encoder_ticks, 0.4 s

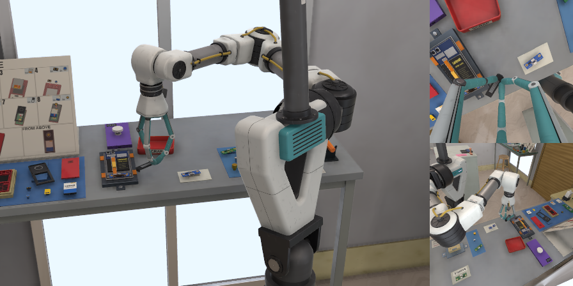R joints 101 28 -84 123 97 -95 -82, 479 5 61, 0 0 -100, -100 5 0, 5, tips 0 -17 199, 4 3 199, -4 3 199. Torso joints 254. Base. Camera -672 978 901, 61 -64 -46, -72 -69 0
3202,2367,1093,3446,3156,970,1115,5,0,-17,199,4,3,199,-4,3,199,254,0,0,2048

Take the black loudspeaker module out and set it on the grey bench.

3159,2399,1070,3488,3109,984,979,2,0,-9,196,-6,-3,194,5,-3,195,254,0,0,2048
